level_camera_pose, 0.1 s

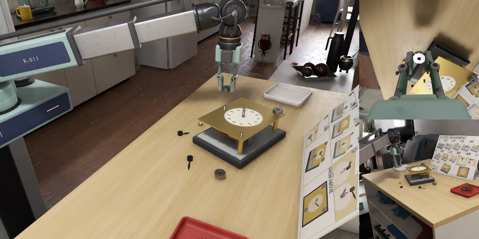R 143 381 875, 0 100 0, 96 0 -30, 24. Base. Camera 489, -1 50 87, 100 1 0
R536595469500600500596500470024 B500500500

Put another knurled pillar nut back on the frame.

R534592460500600500596500526000
